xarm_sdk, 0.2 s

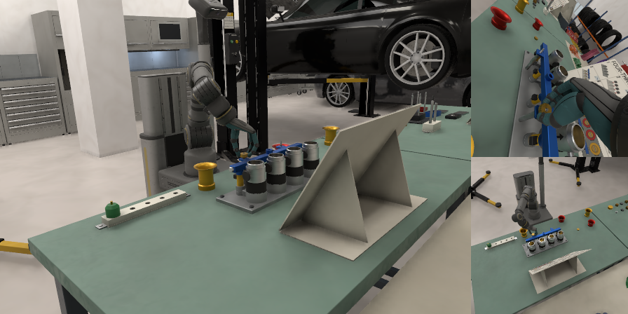R 450 -149 124, -1 -1 -100, 56 83 -1, 17, tips 13 23 104, 17 52 105, 4 53 105. Base. Camera 1188 -921 419, -68 68 -28, 71 70 -4
arm.set_servo_cartesian([450.4, -149.0, 123.7, -179.1, 0.0, 146.0])
arm.set_gripper_position(179)
arm.move_thumb(12.7, 22.7, 104.4)
arm.move_index(17.4, 51.9, 105.1)
arm.move_middle(3.7, 52.7, 105.5)
base.move(0.0, 0.0, 0.0)

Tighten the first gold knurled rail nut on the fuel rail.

arm.set_servo_cartesian([450.2, -148.6, 124.5, -179.8, 0.1, 105.0])
arm.set_gripper_position(21)
arm.move_thumb(14.7, 37.7, 100.4)
arm.move_index(17.4, 43.9, 102.1)
arm.move_middle(3.9, 47.2, 103.6)
base.move(0.1, 0.1, 0.0)
